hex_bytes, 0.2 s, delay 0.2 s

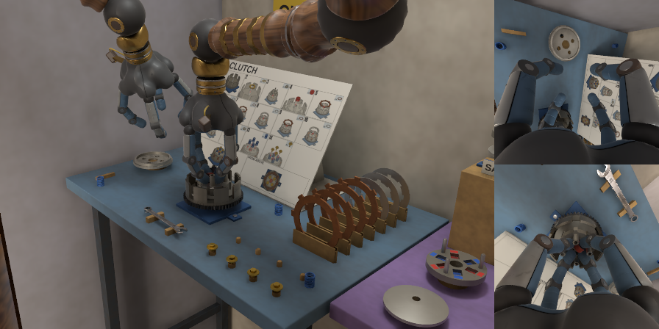R -69 404 975, 1 100 0, -67 1 74, 17, tips 0 -19 178, 21 0 179, 0 18 178, -16 0 177. L -204 327 1139, 14 88 45, -14 -43 89, 77, tips 0 48 179, 48 0 179, 0 -49 179, -49 0 179. Base. Camera 1307, 0 36 93, 100 -1 0

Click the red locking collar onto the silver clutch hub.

7FF7FC7E3800800800ED08008008008008008008008008008008008008008008008008008009B7800800800800800800800800800800800800800800800
